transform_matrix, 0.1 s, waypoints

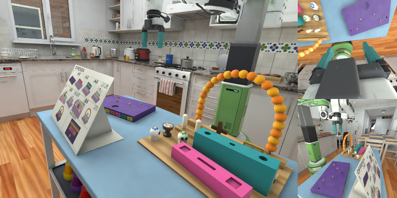R 672 -223 386, 0 0 -100, 3 -100 0, 94. Base. Camera 1300 370 375, -69 -65 -30, -70 71 6
matrix: 1.000 0.029 0.000 0.672 0.029 -1.000 0.000 -0.223 0.000 0.000 -1.000 0.386; gripper: 0.094
base: 0.000 0.000 0.000

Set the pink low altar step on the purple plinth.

matrix: 0.992 0.130 0.000 0.684 0.130 -0.992 0.000 -0.201 0.000 0.000 -1.000 0.368; gripper: 0.074
